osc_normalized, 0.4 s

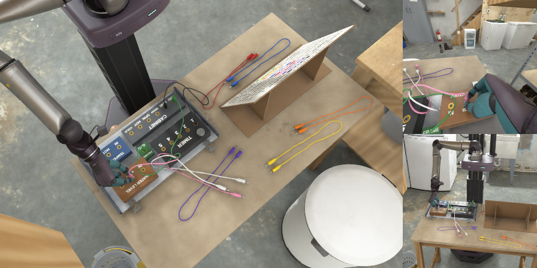R 420 -259 52, 27 49 -83, 87 -49 0, 0, tips 14 38 124, 16 58 126, 7 45 63, -10 43 56, -22 42 51. Base. Camera 845 -233 1149, -33 21 -92, 63 77 -5

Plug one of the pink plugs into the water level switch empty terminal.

[0.004, -0.003, 0.001, 0.000, 0.000, 0.000, 1.00, 0.000, 0.000, 0.000, 0.000, 0.000, 0.000, 0.000, 0.000, 0.000, 0.000, 0.000, 0.000, 0.000, 0.000, 0.000, 0.000, 0.000, 0.000]
